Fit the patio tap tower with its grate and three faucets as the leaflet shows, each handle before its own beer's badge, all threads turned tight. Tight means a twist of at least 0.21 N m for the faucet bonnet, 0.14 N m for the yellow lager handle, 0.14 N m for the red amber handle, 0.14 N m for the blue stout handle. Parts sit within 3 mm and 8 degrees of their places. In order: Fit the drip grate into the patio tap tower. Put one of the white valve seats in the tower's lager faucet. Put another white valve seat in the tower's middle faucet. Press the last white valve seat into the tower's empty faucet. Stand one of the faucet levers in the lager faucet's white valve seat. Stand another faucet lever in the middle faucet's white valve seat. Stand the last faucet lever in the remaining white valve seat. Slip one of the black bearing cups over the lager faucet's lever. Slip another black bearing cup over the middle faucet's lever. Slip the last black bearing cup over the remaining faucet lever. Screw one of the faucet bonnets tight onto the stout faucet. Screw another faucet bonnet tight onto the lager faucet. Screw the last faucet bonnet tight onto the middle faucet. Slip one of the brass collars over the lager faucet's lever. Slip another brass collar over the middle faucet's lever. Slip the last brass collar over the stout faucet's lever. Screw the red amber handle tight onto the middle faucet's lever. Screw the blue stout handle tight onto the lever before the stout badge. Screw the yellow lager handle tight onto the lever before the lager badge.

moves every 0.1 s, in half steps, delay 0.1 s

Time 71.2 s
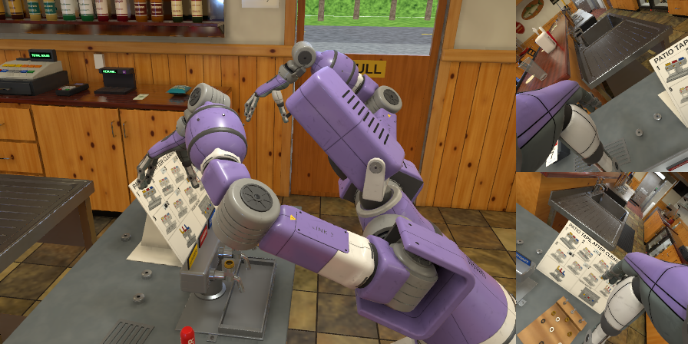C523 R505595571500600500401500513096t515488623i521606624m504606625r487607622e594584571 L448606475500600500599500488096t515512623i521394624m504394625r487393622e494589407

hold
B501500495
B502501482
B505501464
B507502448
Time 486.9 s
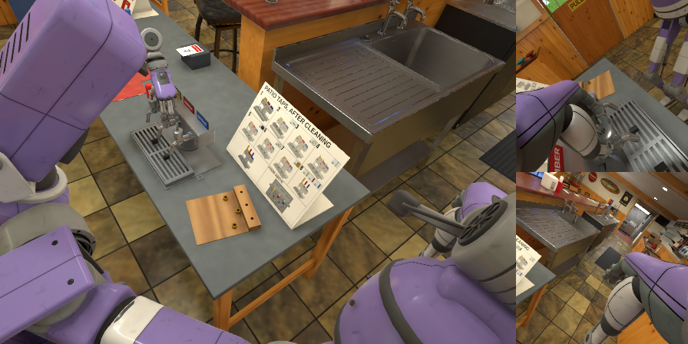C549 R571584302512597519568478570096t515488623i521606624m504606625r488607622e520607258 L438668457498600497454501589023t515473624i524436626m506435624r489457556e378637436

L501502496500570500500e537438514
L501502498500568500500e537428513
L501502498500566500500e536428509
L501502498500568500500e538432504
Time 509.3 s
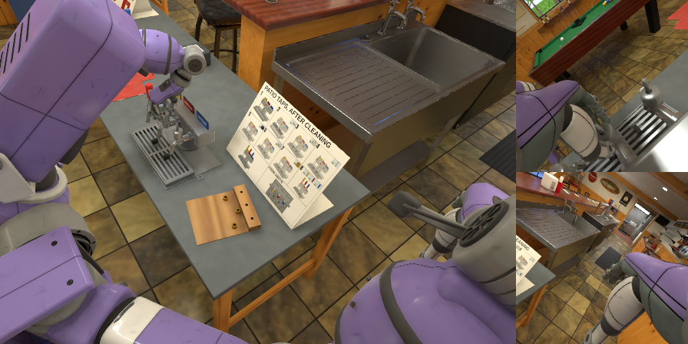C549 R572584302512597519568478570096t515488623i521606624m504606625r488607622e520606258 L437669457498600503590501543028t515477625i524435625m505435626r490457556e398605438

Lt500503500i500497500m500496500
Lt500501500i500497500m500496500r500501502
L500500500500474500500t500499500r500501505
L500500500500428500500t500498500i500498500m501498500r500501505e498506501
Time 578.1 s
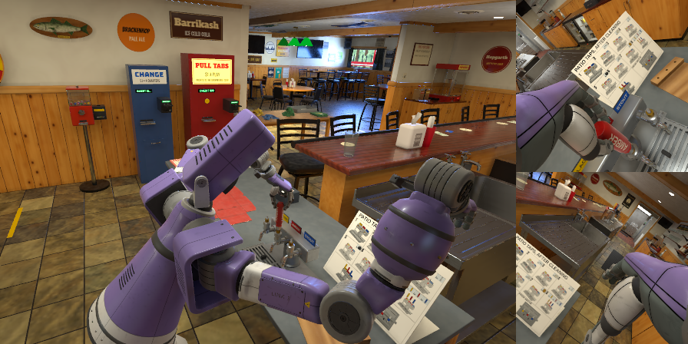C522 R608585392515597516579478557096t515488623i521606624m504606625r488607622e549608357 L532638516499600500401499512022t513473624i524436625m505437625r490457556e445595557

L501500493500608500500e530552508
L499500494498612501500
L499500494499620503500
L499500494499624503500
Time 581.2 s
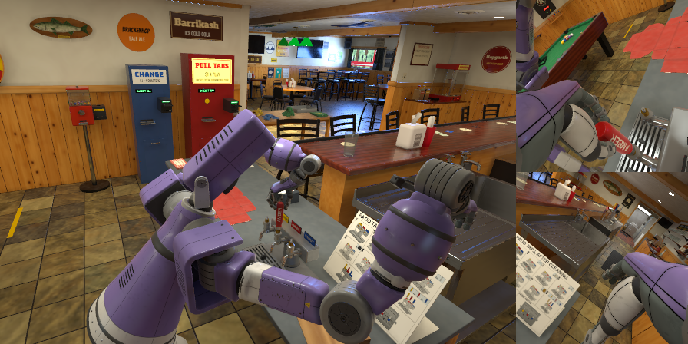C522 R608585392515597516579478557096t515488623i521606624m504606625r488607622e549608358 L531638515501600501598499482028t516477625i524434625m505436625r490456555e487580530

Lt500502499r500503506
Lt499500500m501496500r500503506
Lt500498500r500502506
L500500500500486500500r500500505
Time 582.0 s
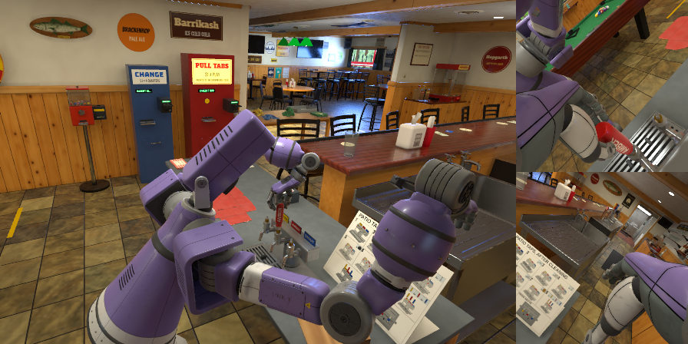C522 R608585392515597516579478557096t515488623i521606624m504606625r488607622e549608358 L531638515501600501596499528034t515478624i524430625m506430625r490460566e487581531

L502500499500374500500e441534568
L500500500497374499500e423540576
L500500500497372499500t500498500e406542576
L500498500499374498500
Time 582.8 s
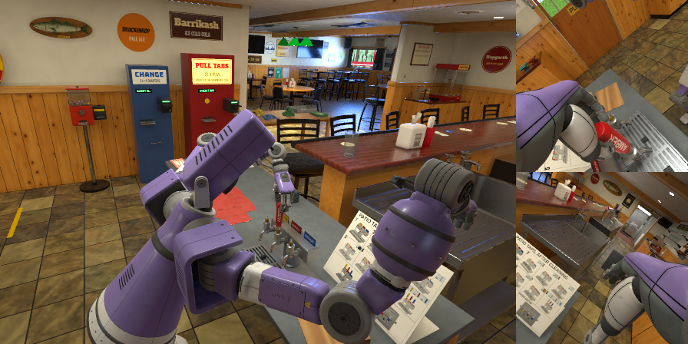C522 R608585392515597516579478557096t515488623i521606624m504606625r488607622e549608357 L532639515498600502455498589033t515477624i524430625m507430625r490460566e456591554

L500498500498396496500t501500500
L499498498498408496500
L500498500499412498500e474478492
L500500500500414500500e496500500
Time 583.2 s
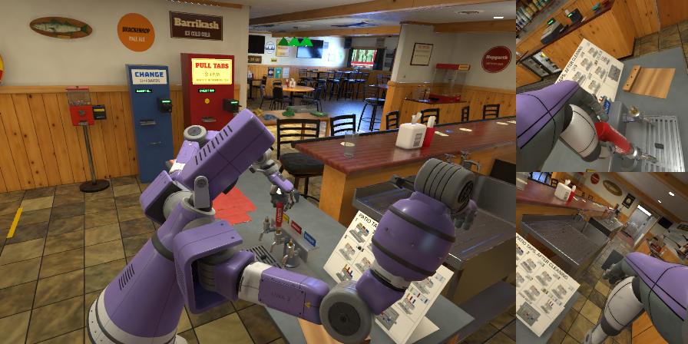C522 R608585392515597516579478557096t515488623i521606624m504606625r488607622e549608357 L532638515499600500407499538032t515477624i524430625m507430625r490460566e442584553

L501500502500414500500e513512505
L501500502502406499500e537514502
L501500502502394499500e564516499
L500500500501386497500e587502483
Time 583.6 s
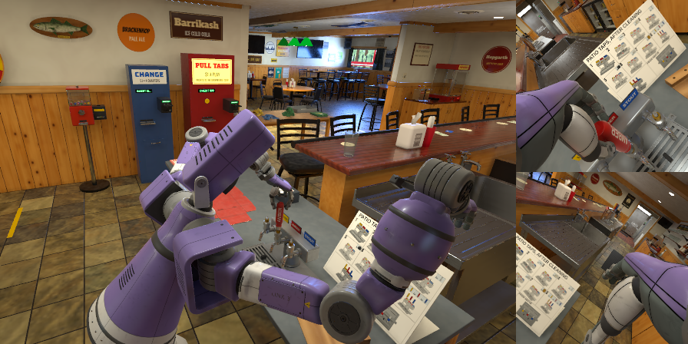C522 R608585392515597516579478557096t515488623i521606624m504606625r488607622e549608358 L532638516499600499403499476032t515477624i524430625m507430625r490460566e445585553

L500500500501378497500
L500500500500376500500
L498500501501376502500e600452430
L497500499501376502500
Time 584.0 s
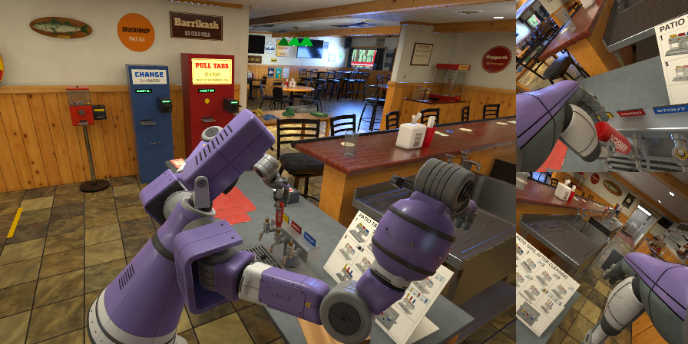C522 R608585392515597516579478557096t515488623i521606624m504606625r488607622e549608358 L532638516501600498455499411032t515477624i524430625m507430625r490460566e463583548

L496498500502374504500e582470430
L495502498502376504500e568472430
L496500497501376502500e554466428
L498500496501380502500e543480442
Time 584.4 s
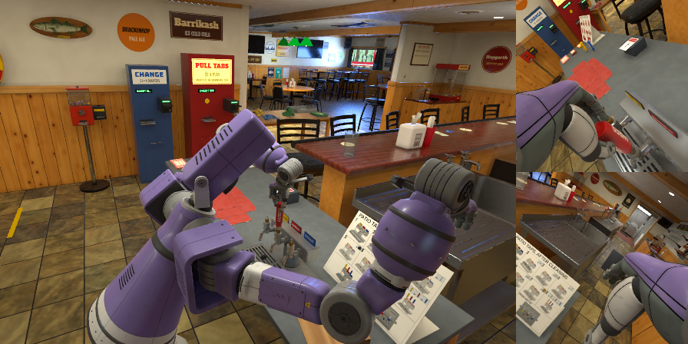C522 R608585392515597516579478557096t515488623i521606624m504606625r488607622e549608357 L531639516501600500539500408033t515477624i524430625m507430625r490460566e479576534

L499498498500398500500t499500500e531476445
L497500499500424500500e518460436
L500498500500458500500e507464450
L500498500500486500500
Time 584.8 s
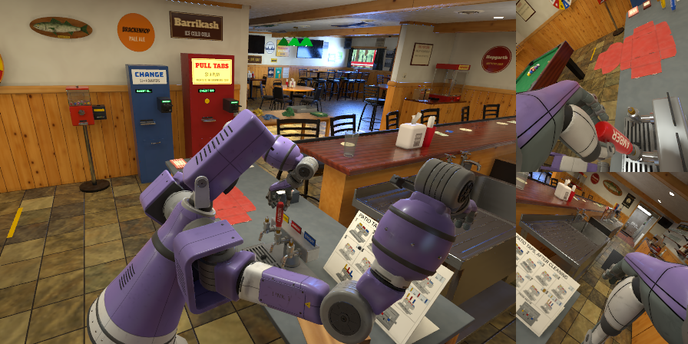C522 R608585392515597516579478557096t515488623i521606624m504606625r488607622e549608358 L531638516501600501587500450033t514477624i524430625m507430625r490460566e485569522

Lt501500500
hold
hold
hold
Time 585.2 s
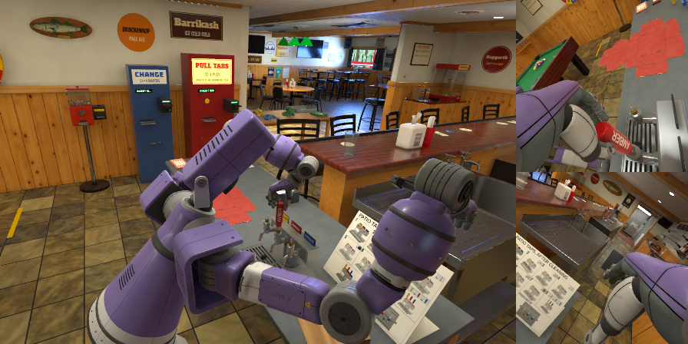C522 R608585392515597516579478557096t515488623i521606624m504606625r488607622e549608357 L531638516501600501588500452033t515478624i524430625m507430625r490460566e486568519

L502500499
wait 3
Lt500496500i500502500m500504500
Lt500495500i500504500m500505500
Lt500495500
Lt500501500i500504500m500505500
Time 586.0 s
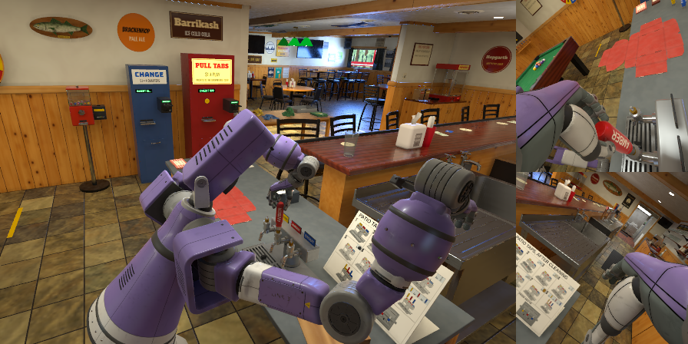C522 R608585392515597516579478557096t515488623i521606624m504606625r488607622e549608357 L531638515501600501588500452029t515476625i524431625m506433625r490460566e486568519

Li500504500m500505500
Lm500505500
Lt500497499i500499500m500500499
L500502500500508500500t501487497i499502499m500503498r500500499
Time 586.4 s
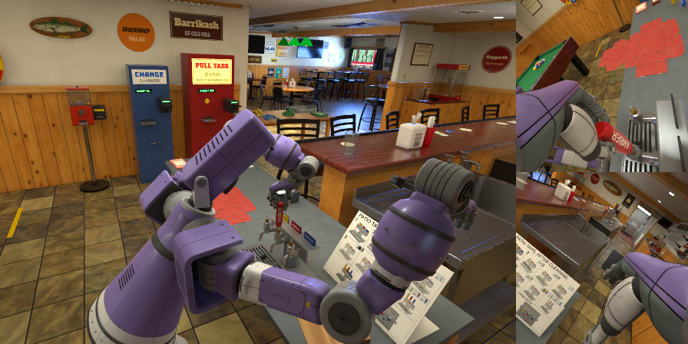C522 R608585392515597516579478557096t515488623i521606624m504606625r488607622e549608357 L531638516500600501588500452026t515477625i524435625m507437626r490460566e486568519

L501502502500548500500t502478494i499507498m499508496r500500497e487502519
L501500502500592500500t502473492i498512496m499512495
L501500502500618500500t502475492r500500497e455494541
L501500502500626500500r500500497e447508561
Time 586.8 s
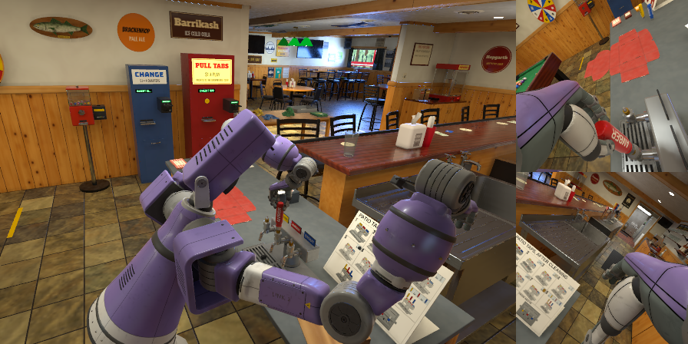C522 R608585392515597516579478557096t515488623i521606624m504606625r488607622e549608357 L531639516501600500569500428022t516474624i523435625m506437625r490460563e483567522

L503500501500622500500t501476492e442528579
L504500500500624500500r500500497e434546589
L504500500498624501500e428566594
L504500498498622501500m500512495r500499497e420582593
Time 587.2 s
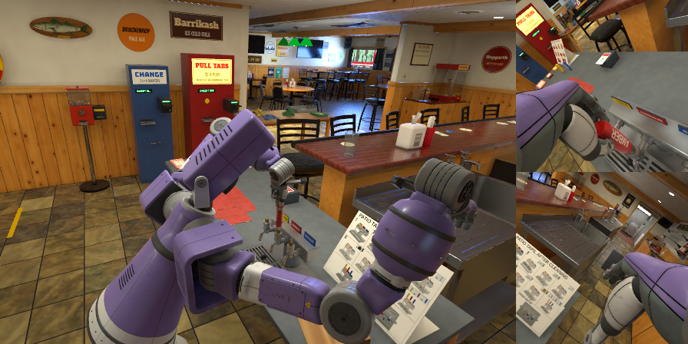C522 R608585392515597516579478557096t515488623i521606624m504606625r488607622e549608358 L531639516500600500487500401022t515473624i523435625m506437625r490460560e471572537

L504500498497624499500
L503500496499624498500
L503500496499620498500r500499499
L502502495500616500500
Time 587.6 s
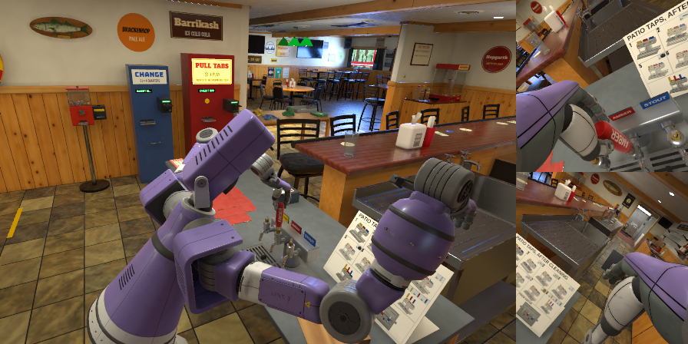C522 R608585392515597516579478557096t515488623i521606624m504606625r488607622e549608358 L532639516500600499423499437022t514473624i523436625m506437625r490459557e454587553

L502500495498612501500
L502500495498608501500r500499499
L502500495498606501500
L501500493500608500500e530552508
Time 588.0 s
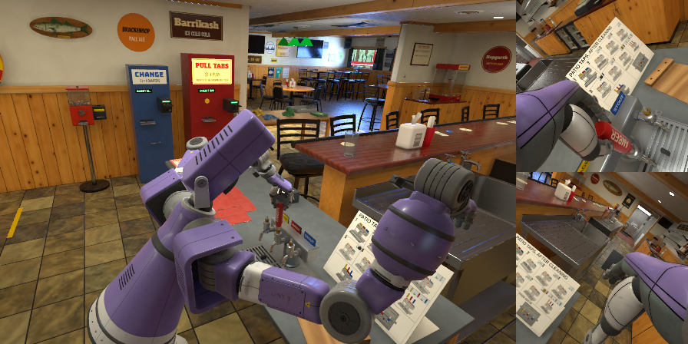C522 R608585392515597516579478557096t515488623i521606624m504606625r488607622e549608358 L532639516499600500402499521022t514473624i523436625m506437625r490458556e444598558

L499500494498612501500
L499502494498618501500
L498500492499626503500
L497500493499626503500e603508469
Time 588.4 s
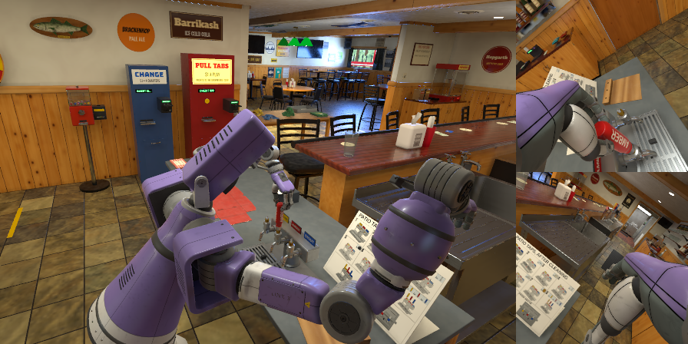C522 R608585392515597516579478557096t515488623i521606624m504606625r488607622e549608357 L532639515500600501445499584022t515474624i523436625m506437625r490457556e453606558

L497500493500626504500e608496457
L496500495502626504500e607490449
L496500495502622504500e591480445
L496500495502616504500e574456447
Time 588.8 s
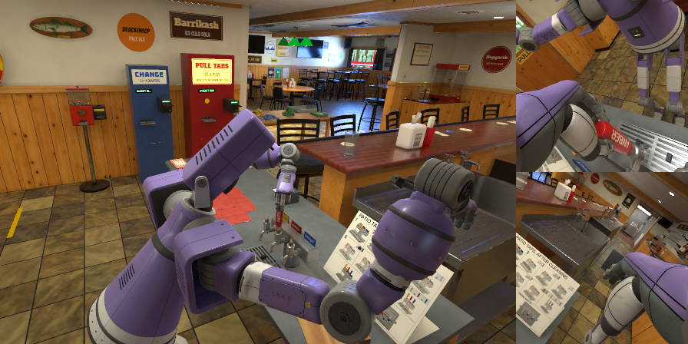C522 R608585392515597516579478557096t515488623i521606624m504606625r488607622e549608358 L532639515501600501529499596022t515474624i523436625m506438625r490457556e473607551

L496500497504612503500e558420439
L496500497503612501500e542388429
L496500500503618501500e532386423
L496500502504612503500e521412432
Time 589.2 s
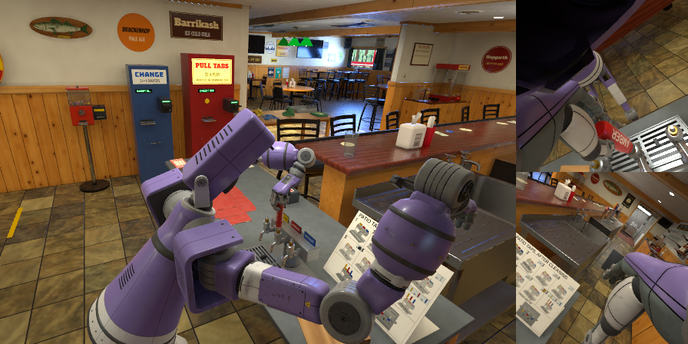C522 R608585392515597516579478557096t515488623i521606624m504606625r488607622e549608357 L531639515502600500588499547022t516474624i523436625m506438625r490457556e485593539

L496498502504592503500e513452458
L498498501504558503500
L498500501504526503500
Lt499475492i499511497
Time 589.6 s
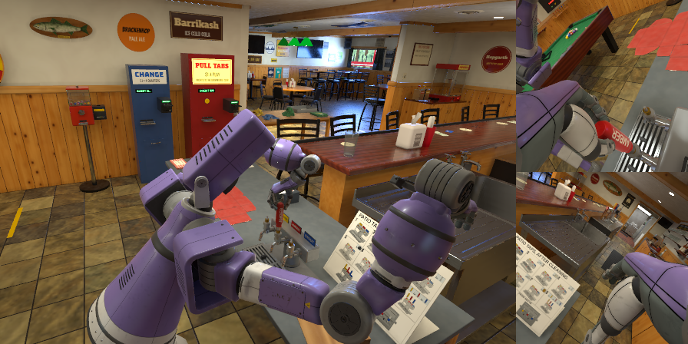C522 R608585392515597516579478557096t515488623i521606624m504606625r488607622e549608357 L531639515501600500599499484022t516474624i523436625m506438625r490457556e487581530

hold
hold
hold
Lt500485496i499506498m500507497
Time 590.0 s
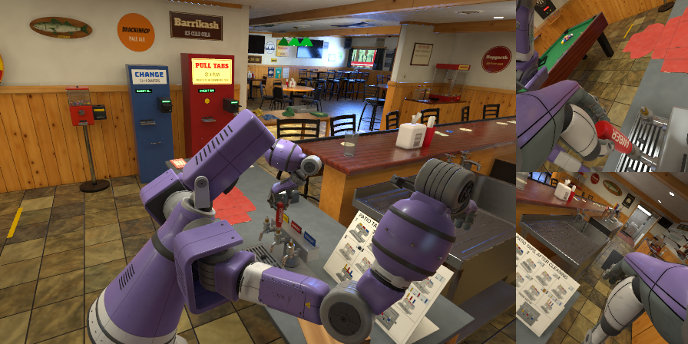C522 R608585392515597516579478557096t515488623i521606624m504606625r488607622e549608357 L531639515501600501598500482022t515474624i524436625m506438625r490457556e488581530

Lt500497500i500501500m500501500
Lt500501500i500499500m500499500
Lt500501500i500498500m500498500
Lt500501500i500498500m500498500
Lt500502500i500497500m500497500
Lt500503499i500497500m500497500
Li500498500
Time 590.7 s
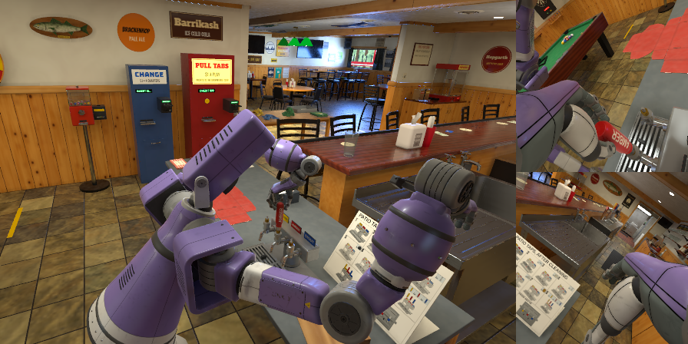C522 R608585392515597516579478557096t515488623i521606624m504606625r488607622e549608358 L531639515500600501598500482028t515477625i524433625m506435625r490457556e488581530

Lt500501500m500496500r500501503
Lt500499500i500499500r500501505
L500500500500482500500r500501505e499496498
L500500500499438498500i500499500m500499500r500501505
